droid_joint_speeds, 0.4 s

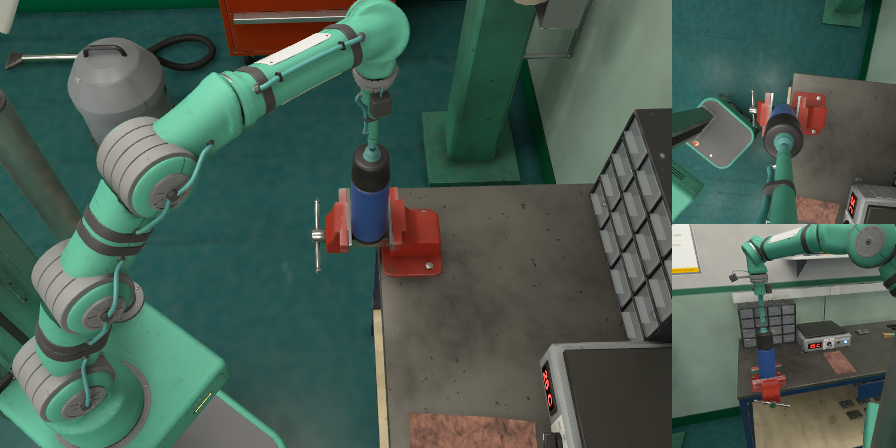R joints -76 30 5 61 -31 101 82, 213 613 317, 1 0 -100, 60 80 0, 40. Torso joints 585. Camera 618 -16 1297, -33 41 -85, 81 59 -2

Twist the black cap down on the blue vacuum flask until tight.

[-0.04, -0.15, 0.14, 0.21, 0.11, -0.35, 0.21, 1.00, -0.001]
